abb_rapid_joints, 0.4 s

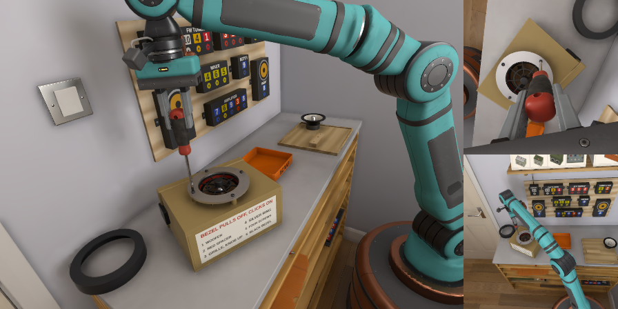R joints -35 21 54 0 105 105, 694 449 1140, 0 0 -100, 94 34 0, 30. Camera 377 824 1301, 43 -78 -46, -90 -43 -10
MoveAbsJ [-35.4,21.0,53.5,0.0,105.0,105.5], vmax, fine, tool0;
g_MoveTo 30.2;

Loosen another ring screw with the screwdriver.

MoveAbsJ [-35.4,21.4,53.2,-0.1,105.2,45.2], vmax, fine, tool0;
g_MoveTo 21.0;
